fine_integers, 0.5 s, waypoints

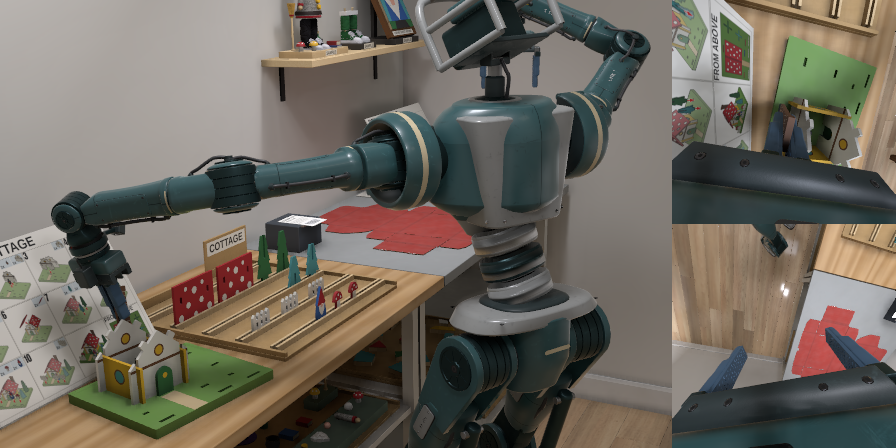R 361 -328 1257, 1 -1 -100, 58 82 0, 110. L 255 698 931, -4 -30 -95, -92 -36 16, 6. Base. Camera -1316 1148 1510, 83 -49 -26, -51 -86 -3
36127,-32800,125739,9469,29888,-51,11000,25543,69833,93064,23765,-15864,1906,560,0,0,0

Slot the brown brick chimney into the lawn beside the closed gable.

36111,-32792,125744,9376,29989,-69,11000,25372,69936,91664,23772,-15848,1899,2,-61,0,0
